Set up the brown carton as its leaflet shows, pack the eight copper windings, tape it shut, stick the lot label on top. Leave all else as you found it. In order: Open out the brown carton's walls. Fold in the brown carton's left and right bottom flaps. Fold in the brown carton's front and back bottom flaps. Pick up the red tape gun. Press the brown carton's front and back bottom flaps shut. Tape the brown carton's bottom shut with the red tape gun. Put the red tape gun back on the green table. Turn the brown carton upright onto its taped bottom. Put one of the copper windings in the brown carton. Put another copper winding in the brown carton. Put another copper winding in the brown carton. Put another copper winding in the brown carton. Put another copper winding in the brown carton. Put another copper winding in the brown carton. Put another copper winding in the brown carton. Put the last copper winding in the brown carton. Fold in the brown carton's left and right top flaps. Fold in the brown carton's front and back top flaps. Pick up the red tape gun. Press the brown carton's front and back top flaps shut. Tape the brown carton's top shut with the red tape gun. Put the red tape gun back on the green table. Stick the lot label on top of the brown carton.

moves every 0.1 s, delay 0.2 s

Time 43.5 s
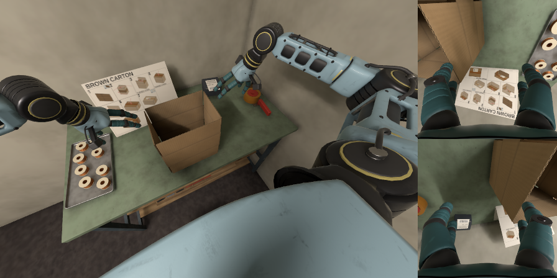C557 R522597375464592516417477449112t519434631i519566631m481566631r481434631e598554315 L422597323508592538410523462112t519566631i519434631m481434631r481566631e385532235 E472557

hold
R500499497
R500501497 L500502498
R499513498 L500514498
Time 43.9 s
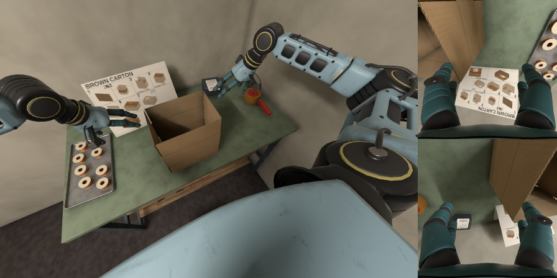C557 R522597375464592515417476449112t519434631i519566631m481566631r481434631e598554314 L422597323508592538410523462112t519566631i519434631m481434631r481566631e385532234 E472557

R499528499 L501529499
R498540499 L501540500e501513510
R496541497 L503541501e502513512
R488528492 L512528505501500500500e506507516
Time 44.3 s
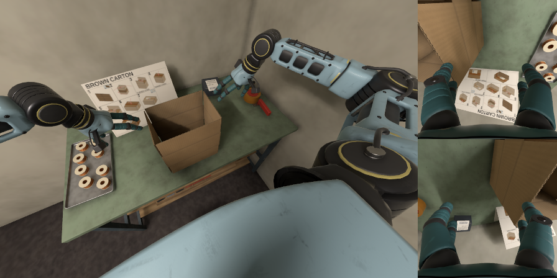C557 R521605375464592515417476449112t519434631i519566631m481566631r481434631e598556314 L422605323508592537410523462112t519566631i519434631m481434631r481566631e385535236 E472557

R478512486 L522512509
R471503483 L530503513
R468503482 L533504514
R468510482 L532510514i500498499
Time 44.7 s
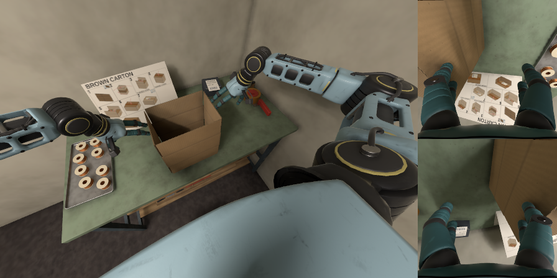C557 R516612372464592516417476449112t519434631i519565631m481566631r481434631e596558316 L428612326508592538410523462112t519566631i519436632m481434631r481566631e388536242 E472557

R469517483 L530517514i500496498
R472524485i500506498e485509510 L526523513i500494497
R477528487i500507497 L523528511i500492497
R483532490i500509497 L518533507i500491497e516514521
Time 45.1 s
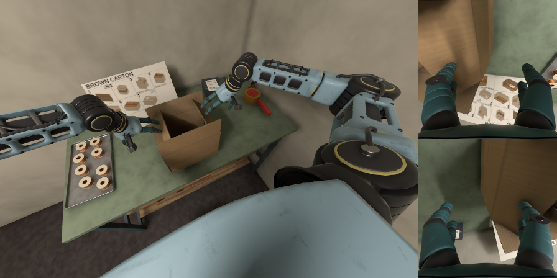C557 R506616367464592515417476449110t519434631i519561633m481566631r481434631e591561319 L438616331508592538410523462111t519566631i519439633m481434631r481566631e393539251 E472557

R488530492i500508497 L512534504i500492497
R493503495i500506498 L506526501
R497470497i500503499
R499442498i500501500
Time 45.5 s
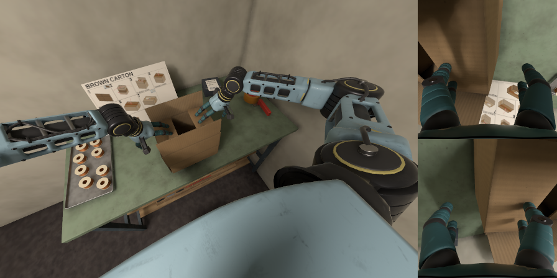C557 R501625364464592515418476449112t519434631i519569630m481566631r481434631e588564320 L443627333509592538411524462112t519566631i519430629m481434631r481566631e397543256 E472557

R499433496500500499500i500499500 Li500502501
R495436487499500496500i500498501 Li500503502
R490445476498500493500i500497501 Li500504502
R483461459496501489500i500497501e477488516 Li500505503
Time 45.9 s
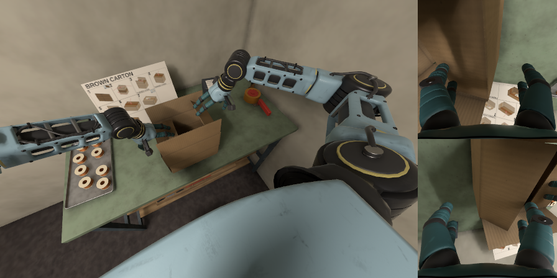C557 R501605363465592515417477449112t519434631i519570630m481566631r481434631e589559321 L443628334509592538411524462112t519566631i519429629m481434631r481566631e397544257 E472557

R478477446495502486500i500497501 Li500506503
R475488437494502483500 Li500507503
R474494435494502483500 Li500508503
R474503437494502483500 Li500508503
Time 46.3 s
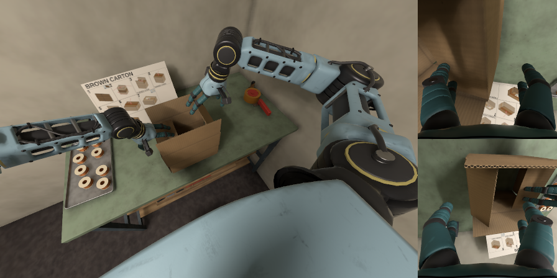C557 R495595348478597511414486451112t519434631i519567631m481566631r481434631e580556326 L443628334509592538411524462112t519566631i519430630m481434631r481566631e397544257 E472557

R476514444494502485500 Li500508503
R482534461496501489500 Li500509503
R489549480
R496553493 Li500509503
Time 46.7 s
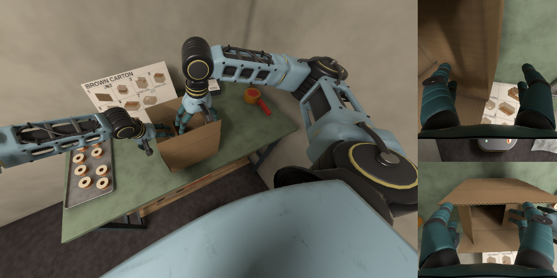C557 R488599329496600506411499454112t519434631i519566631m481566631r481434631e565558332 L443628334509592538411524462112t519566631i519431630m481434631r481566631e398544257 E472557

R499547497499500500500 Li500508503
R500540498 Li500508503
R499535498
R499525498r500502501e500507498 Li500507502
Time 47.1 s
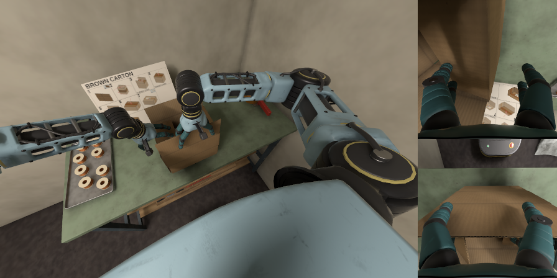C557 R486616327498600505411500454112t519434631i519566631m481566631r481432630e563565331 L443628334509592538411524462112t519566631i519434631m481434631r481566631e397544257 E472557

Rr500503501
R500505499r500504502
hold
Rr500504502
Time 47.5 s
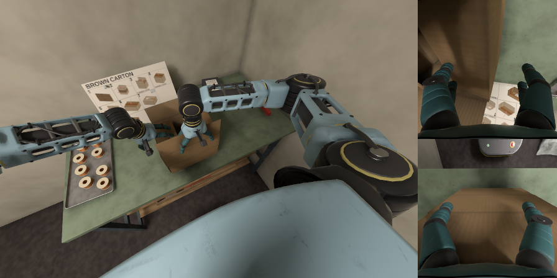C557 R486622327498600505411501454112t519434631i519566631m481566631r481432630e563567330 L443628334509592538411524462112t519566631i519434631m481434631r481566631e398544257 E472557

hold
Rr500504502 Li500506502
L499490499
L499468499
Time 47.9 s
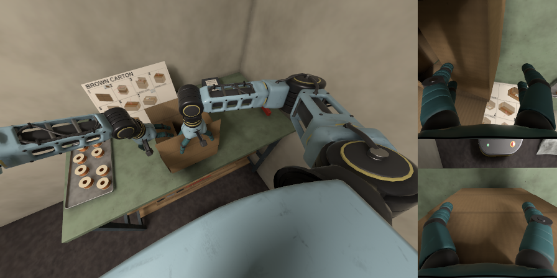C557 R486622327498600505411501454112t519434631i519566631m481566631r481433631e563566330 L443628334509592538411524462112t519566631i519435631m481434631r481566631e397544257 E472557

L499446500i500505502
Rr500504501 L500433500i500502501e496469488
Rr500505501 L497434506i500496499e500472492
L490443520i500495498e506480500
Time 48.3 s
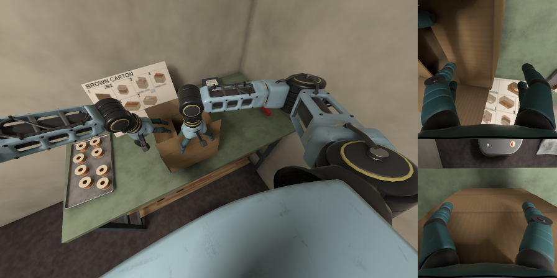C557 R486622327498600505411501454112t519434631i519566631m481566631r481433631e564566330 L443614334508592538411524462110t519566631i519439633m481434631r481566631e396538254 E472557

L482458537
L476475551i500497499
L472490559
Rr500505502 L470500562
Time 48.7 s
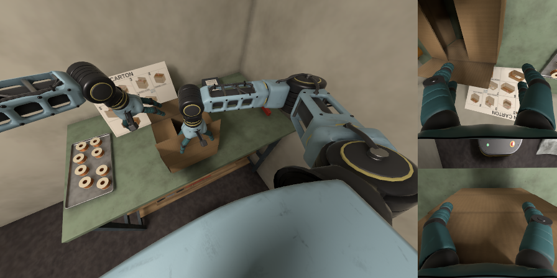C557 R486622327498600505411501454112t519434631i519566631m481567631r481434631e563566330 L438598344508592538410523462112t519566631i519435631m481434631r481566631e399534256 E472557

L474514553
L483535535e529529523
L494542511
Rm500499500 L505529488
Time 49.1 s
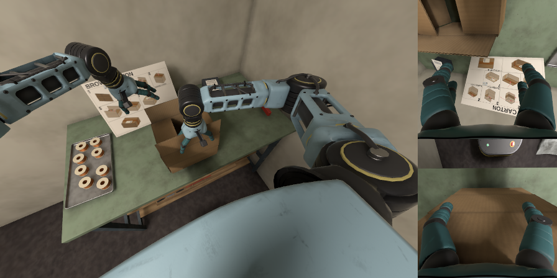C557 R486622327498600505411500454112t519434631i519566631m481567631r481434631e564566330 L430600361509593537410524462112t519566631i519434631m481434631r481566631e407540264 E472557

Rr500505502 L513511472
Rm500498500 L517502463
L518506462
L518515464
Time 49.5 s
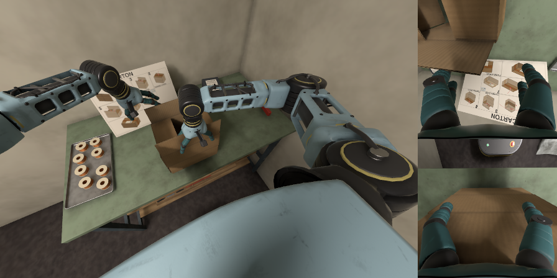C557 R486622327498600505411500454112t519434631i519566631m481567631r481434631e564566330 L432609357508592538410523462112t519566631i519434631m481434631r481566631e405543263 E472557

Rr500504502 L516525470e490499491
Rt499500501 L514533475
Rm500498501 L510539481
Rm500499501r500500501 L507544488
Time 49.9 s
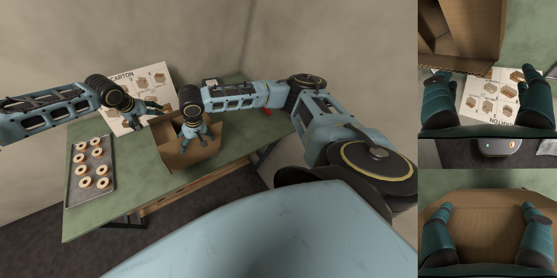C557 R486623327498600505411500454112t519434631i519566631m481566630r481436632e564567330 L437615347509592539411525461112t519566631i519432630m481434631r481566631e401541260 E472557

R500490501m500500501r500497499 L504540494
R501470501m500501500 L502528498i500506503
R502450501501500501500 Li500508503
R504440500502500501500r500498499 Li500509504
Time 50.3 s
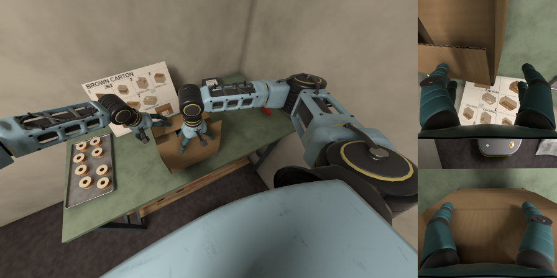C557 R486620327498600505411500454112t518434632i519566631m481566631r481436632e564565331 L439627344510592538411525462112t519566631i519428629m481434631r481566631e401547260 E472557

R506447500506500503500 Li500512505
R510465502511500505500 Li500513505
R513485504516500508500 Li500514506
R515498504519500509500 Li500516506
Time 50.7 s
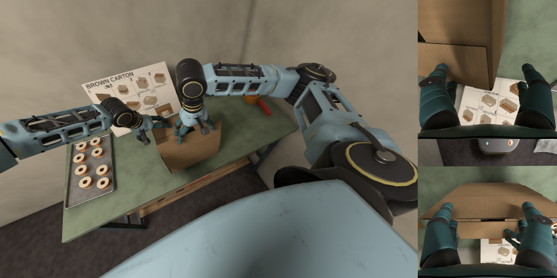C557 R488602328494599511411500454112t518434632i519566631m481566631r481434631e566559331 L439627344510592539411526462112t519566631i519427628m481434631r481566631e400547260 E472557

R512503506517500508500 Li500517506
R503504512511500505500 Li500518506
R495505518 Li500518507
R489505522t500500499 Li500518507
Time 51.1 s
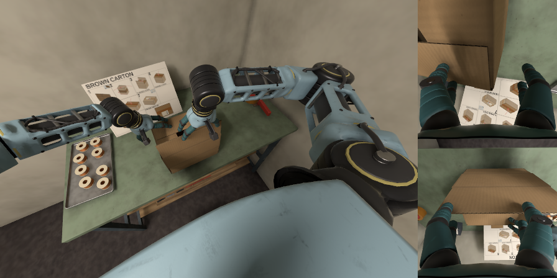C557 R491602331485594529411500454112t518434632i519566631m481566631r481434631e573559329 L439627344511591539411526462112t519566631i519430629m481434631r481566631e400547260 E472557

R487507524 Li500519507
R488509524e492499503
R488514524e492501503 Li500520506
R488519523e491506502 Li500521506
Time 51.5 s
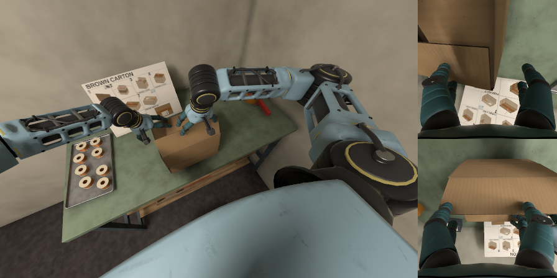C557 R487604338485594530411500454112t519434630i519567631m481566631r481434631e571560330 L439627344511591539412527462112t519566631i519430630m481434631r481566631e400547260 E472557

R488525523i500499501e492511501 Li500521506
R489530520t500500501e492510501 Li500521506
R491534516i500498501e493512500 Li500522506
R494536510
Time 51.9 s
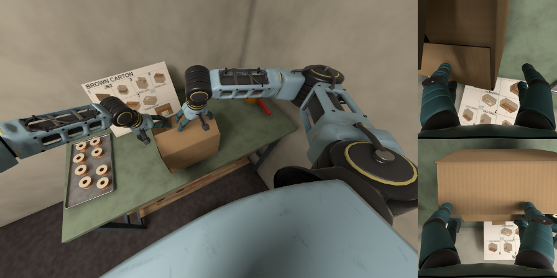C557 R483611346485594530411500454112t518434631i519567631m481566631r481434631e568562331 L439627344511591539412527462112t519566631i519432630m481434631r481566631e400547260 E472557

R496532505
R499522502i500498501 Li500523506
Rt500501500
Rt500501500 Li500524506
